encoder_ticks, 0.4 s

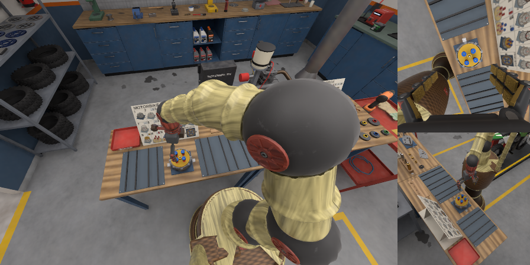R joints -30 -7 30 109 0 47 135, 411 218 261, 0 1 -100, 96 -27 0, 132. Torso joints 321. Base. Camera 45 180 926, 55 -11 -83, -20 -98 0
1712,1970,2390,3291,2052,2583,3581,132,321,0,0,2048

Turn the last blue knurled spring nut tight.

done
